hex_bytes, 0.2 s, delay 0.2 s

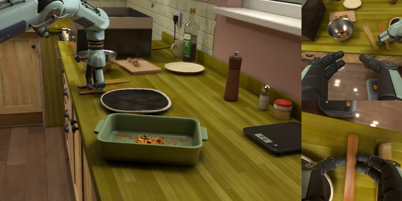R -200 467 1392, 0 100 0, -40 0 92, 21, tips 0 -24 158, 15 19 160, -15 20 160. L -447 266 1568, 57 79 24, 39 0 -92, 42, tips 0 33 177, 15 -31 178, -15 -32 178. Camera 471, 1 33 94, 100 -4 0

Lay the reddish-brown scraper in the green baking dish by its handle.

7FF8037CE800800800F5A800800800800800800800800800800800800800800800B7F800800800800800800800800800
